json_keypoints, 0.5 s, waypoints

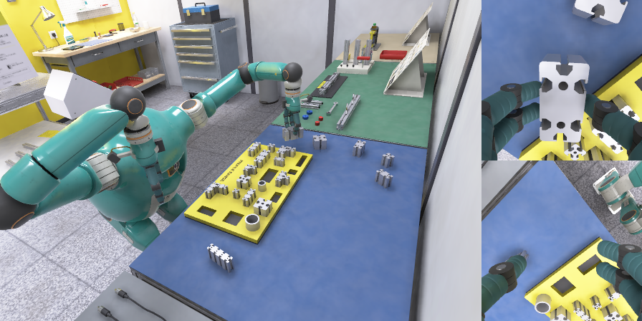R 356 -218 211, 0 1 -100, -79 62 0, 67, tips 0 -43 146, 12 41 147, -12 41 147. L 475 415 89, 0 0 -100, 69 -73 0, 35, tips 0 27 145, 12 -25 146, -12 -25 146. Base. Camera 882 -592 655, -47 69 -55, 86 50 -11
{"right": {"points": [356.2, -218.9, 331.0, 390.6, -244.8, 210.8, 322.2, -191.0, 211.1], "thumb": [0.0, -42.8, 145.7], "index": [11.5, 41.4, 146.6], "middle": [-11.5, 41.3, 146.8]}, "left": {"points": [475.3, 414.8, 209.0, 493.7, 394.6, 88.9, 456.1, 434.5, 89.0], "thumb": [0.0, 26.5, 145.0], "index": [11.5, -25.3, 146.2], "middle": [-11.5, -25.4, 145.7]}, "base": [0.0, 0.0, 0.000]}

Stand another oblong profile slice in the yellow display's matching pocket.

{"right": {"points": [356.4, -219.2, 330.8, 391.1, -245.3, 210.6, 321.9, -191.0, 211.0], "thumb": [0.0, -43.0, 145.7], "index": [11.5, 41.5, 146.6]}, "left": {"points": [478.0, 270.9, 245.0, 497.0, 264.5, 125.0, 458.9, 277.8, 125.0], "thumb": [0.0, 12.3, 140.9], "index": [11.5, -13.0, 143.1], "middle": [-11.5, -14.1, 142.8]}, "base": [0.0, 0.1, 0.000]}
